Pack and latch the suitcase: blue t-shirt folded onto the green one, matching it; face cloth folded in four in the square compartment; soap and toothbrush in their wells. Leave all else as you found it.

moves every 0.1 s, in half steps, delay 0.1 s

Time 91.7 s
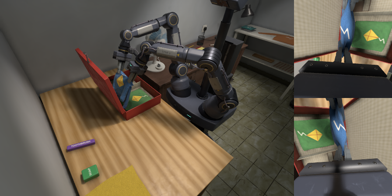C541 R458639471479589459425458449007e539575531 L476639447455589491570541558007e573586418

hold
hold
R504496498
R503496497
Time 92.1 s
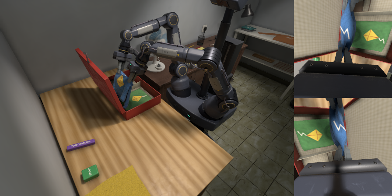C541 R458639471479589459425458449007e539575531 L476639447455589491570541558007e573586418

hold
hold
hold
hold
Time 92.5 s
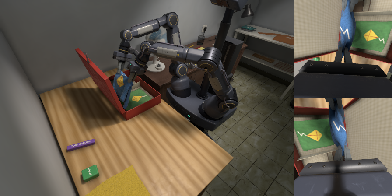C541 R458639470479589459425458449007e539575531 L476639447455589491570541558007e573586418

hold
hold
hold
hold
hold
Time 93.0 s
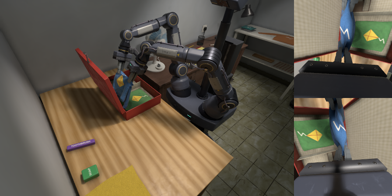C541 R458639470479589459425458449007e539575531 L476639447455589491570541558007e573586418

hold
hold
hold
R507508501499500501500 L506508500500500503500
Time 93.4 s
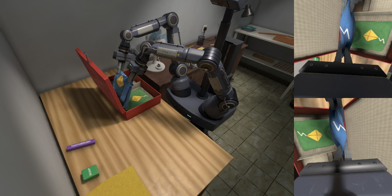C541 R458639471479589459425458449007e539575531 L476639447455589491570541558007e573586418

R510518504497500503500 L509518502499500504500
R513524506 L512524505497498503500
R512526508499500504500 L513524509497498503500
R513530509 L516528509497500503500
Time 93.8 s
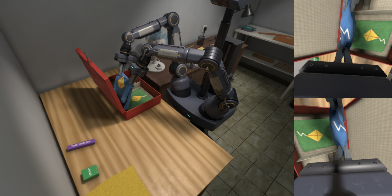C541 R459643471478588457426456449007e540575532 L477644448454588490569543558007e574585418

R517530511 L517530511
R522530515 L522532512
R525530517 L526532516
R528532517500500500500 L528532517501500499500
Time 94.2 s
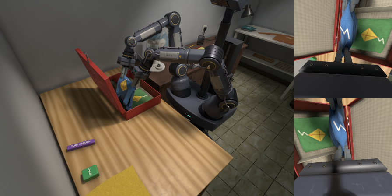C541 R463650474477587457426456449007e542574533 L481651450453587489569544558007e576584419

R529534519501500499500 L528534520
R528536520503500497500 L528536520503500497500
R528536520504500496500 L529536519504500496500
R529540519505500494500 L529540519505500494500
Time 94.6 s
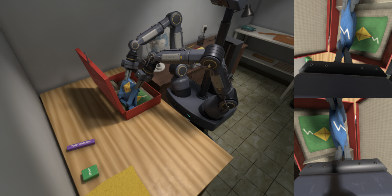C541 R468658478478588458425458449007e545574534 L486658455454588490569542558007e577583420

R529540519505498494500 L531540520505502494500
R529540519505498494500 L528540520505502494500
R526540519504500493500 L528540517504500493500
R525540517507500490500 L526540516507500490500
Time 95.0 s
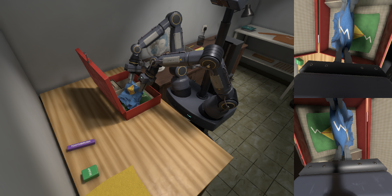C541 R474667482483591462424463447007e545574534 L492667459458591494572537559007e576584421

R525542517509498490500 L525542517508502488500
R523538516509498490500 L523540516509502490500
R522538515509498490500 L523538516509502490500
R520536513508498491500 L522536512508502488500
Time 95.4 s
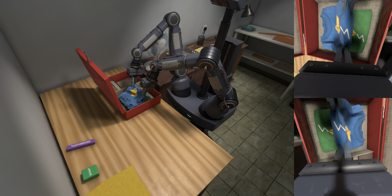C541 R478676486490594467422472444007e542574533 L497676463465594500575528560007e573586420

R519534512508498491500 L520536510507502490500e480518487
R517532511508498488500 L517532511508502491500
R516530509508498488500 L515530511509500490500
R513526509508500491500 L512526508508500488500
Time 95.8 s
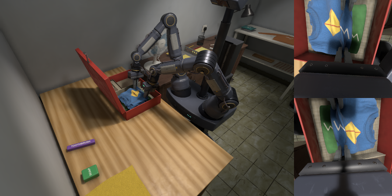C541 R482684488498596472421482442007e537575531 L500684465473596506577518561007e569589418

R512522508507500493500 L512522505505502491500
R509514502 L509512502504502496500
hold
R504500501501500499500
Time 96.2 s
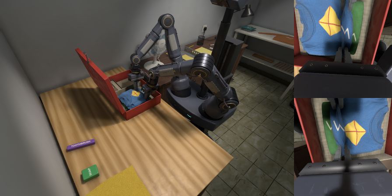C541 R483688490502597476420487441007e533576529 L502688466478597510579512561007e566592416

L503500500
hold
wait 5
R503506500503498497500 L504506501503500497500
R504512501505498494500 L504512501504500493500
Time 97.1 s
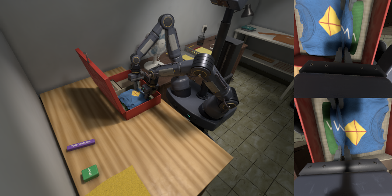C541 R483688490503597476420488441007e532576529 L502688466478597510579512561007e566592416

R506516503508498491500 L506516503507500490500
R507518504509498490500 L507516504509502490500
R507518504509498490500 L509518502507502490500
R507520504507500490500 L509522502507500490500
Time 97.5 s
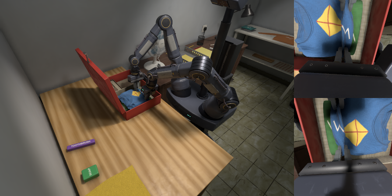C541 R484690490508598480420494440007e529577527 L502690467483598514579505561007e564595414

R507520504
R507520504504500496500
hold
hold
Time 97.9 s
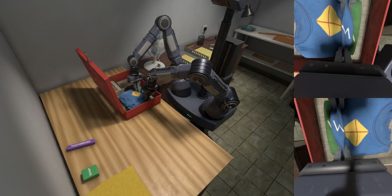C541 R484690490511598482420498439007e527578526 L502690467485597517579501561007e563596412

hold
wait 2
R506510503 L506510500
R504504501501500496510 L504502498498502496505
R504504501500500497504 L504502501
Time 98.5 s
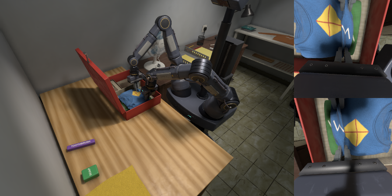C541 R484690490511598483420498439007e527578526 L502690467486597517579501561007e563596412

R507504504501500499511 L507504504500500497511
R509504505 L507504504
R509504502501500499507 L509502502500500500506
R509506502 L510502504
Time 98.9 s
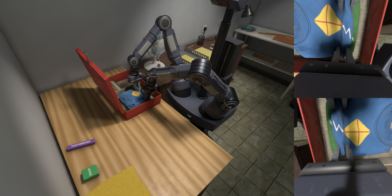C541 R485690491512598483421499439017e528578527 L503690467487598517580500560018e563596412

R507504504500500500506 L507502504500500500506
R507504504 L507502504
R509506502500500500507 L509502502500500500506
R510504504 L510502504
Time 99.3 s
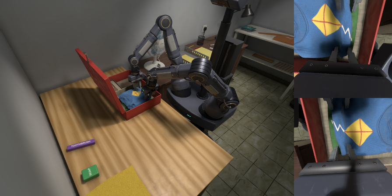C541 R486690492512598483421500439029e529578527 L504690468487598517580500560030e564596413

R507504504500500500506 L507502504500500500507
R507506504 L509502505
R509504502501502499504 L507500504500500500504
R510504504 L507502504
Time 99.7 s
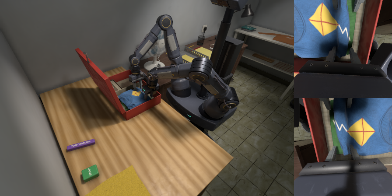C541 R487690493512598483421499439042e530577528 L505690469487598517580500560043e564595413

L506502503
R506504503
L506502503
hold
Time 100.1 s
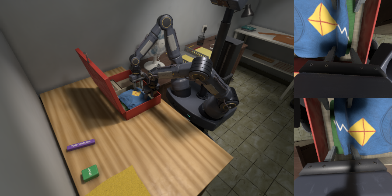C541 R488690493512598483420499440046e530577528 L506690469487598517580500560047e564595413

hold
L504496501
R504496501 L503474500
R504486501 L500448497
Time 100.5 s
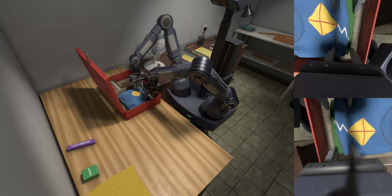C541 R488690493512598483420499440046e530577528 L506689469487598517580500560047e564594413

R504476498 L501424493499500499500
R501468496500500500494 L504410487497500497500
R497464494 L509410478496500496500
R494464495500498500488 L516416468496500496500
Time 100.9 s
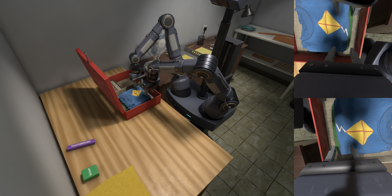C541 R488685493512598483420500440045e533576529 L506675468488598516580500560046e570590412

R493466493 L526430451496500496500
R494468492500500500484 L537446439494500497500
R492472490 L541460432
R494478492 L540474439497500497500
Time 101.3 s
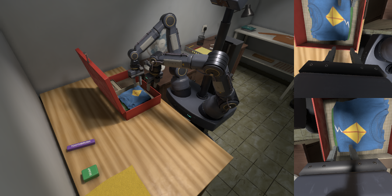C541 R486678492513598483420500439030e536575530 L511660459491599512580500560046e579585408

R496488496 L525488461
L511496485
hold
hold
